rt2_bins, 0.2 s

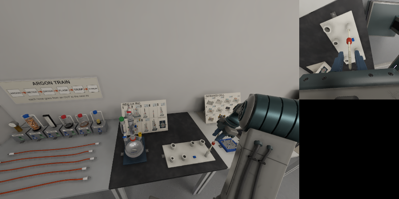R 524 -124 222, -5 28 -96, -99 -15 0, 28. Base. Camera 10 174 763, 82 23 -53, 27 -96 0

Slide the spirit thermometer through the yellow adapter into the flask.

0 128 128 120 128 128 128 191 128 128 128
